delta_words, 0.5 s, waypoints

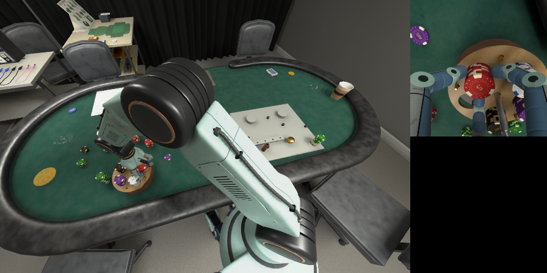R -298 618 244, 0 100 0, -77 0 -64, 40, tips 0 -26 146, 24 15 146, -25 15 146. Base. Camera 1477, 0 83 56, 100 0 0

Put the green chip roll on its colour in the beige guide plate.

R up 11 open 12t500492500i506503500m496502500 B500500500
